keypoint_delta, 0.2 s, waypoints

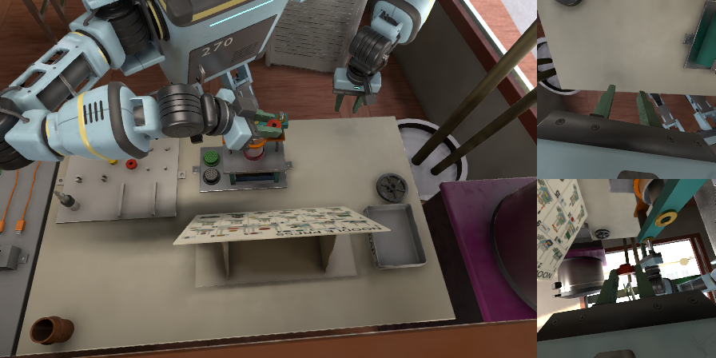R 28 563 402, 75 58 31, -38 0 93, 29. L 246 723 582, 0 100 0, -99 0 10, 39. Base. Camera 866, 3 90 44, 100 -4 0

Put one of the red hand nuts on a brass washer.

R518514559489498534509498480 L499500500501499499501499499 B500500500
